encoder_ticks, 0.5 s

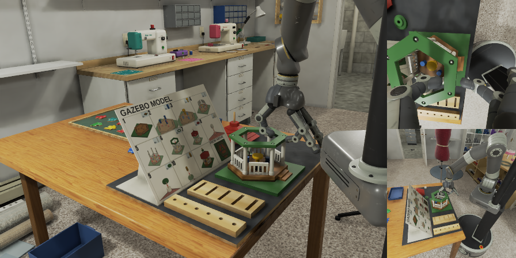R joints -93 31 -71 134 38 49 101, 393 206 149, 5 6 -100, -62 -78 -8, 37, tips 0 -31 158, 30 122 159, 0 29 160, -30 122 159. Torso joints 697. Base. Camera -574 468 527, 94 1 -33, -1 -100 -4
987,2402,1240,3574,2476,2609,3201,37,0,-31,158,30,122,159,0,29,160,-30,122,159,697,0,0,2048

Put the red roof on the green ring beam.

1016,2403,1236,3494,2389,2674,3179,49,0,-37,158,30,124,157,0,35,160,-30,124,157,697,0,0,2048
